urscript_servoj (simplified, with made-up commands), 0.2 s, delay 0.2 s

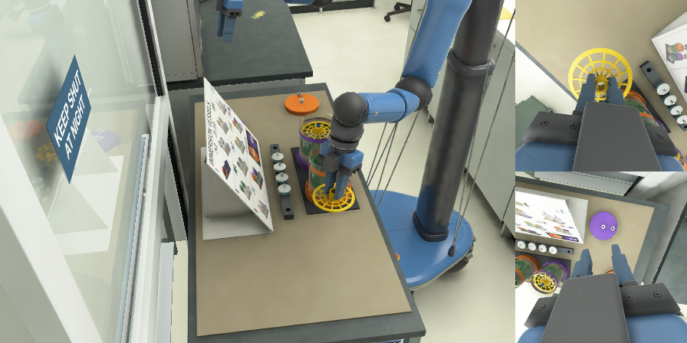R joints -20 52 73 0 -111 0, 686 2 358, 23 8 -97, 34 -94 0, 34. L joints 41 20 96 0 -104 -1, 458 547 173, 15 14 -98, 64 -77 -1, 21. Torso joints 832. Base. Camera 698 1459 1026, -5 -77 -64, -99 10 -5
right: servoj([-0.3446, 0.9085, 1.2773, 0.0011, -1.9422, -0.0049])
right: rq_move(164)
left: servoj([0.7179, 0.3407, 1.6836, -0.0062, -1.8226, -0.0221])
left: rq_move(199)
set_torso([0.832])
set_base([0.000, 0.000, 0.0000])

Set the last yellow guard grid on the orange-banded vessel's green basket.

right: servoj([-0.3443, 0.9074, 1.2800, 0.0017, -1.9432, -0.0049])
left: servoj([0.5457, 0.2184, 1.9397, -0.0081, -1.9601, 0.0083])
left: rq_move(255)
set_base([0.000, 0.000, -0.0002])
